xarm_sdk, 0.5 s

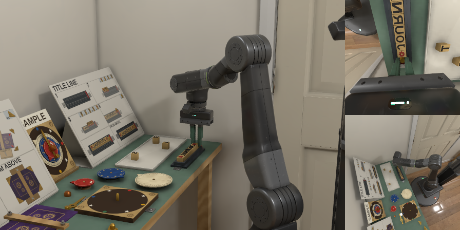R 366 -365 32, 0 0 -100, 100 -9 0, 12. Base. Camera -9 1354 584, 25 -94 -25, -97 -26 0
arm.set_servo_cartesian([366.1, -364.6, 31.8, 180.0, 0.2, 84.6])
arm.set_gripper_position(94)
base.move(0.0, 0.0, 0.0)

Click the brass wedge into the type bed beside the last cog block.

arm.set_servo_cartesian([365.7, -364.9, 35.9, 180.0, 0.1, 84.5])
arm.set_gripper_position(280)
base.move(0.0, 0.1, 0.0)
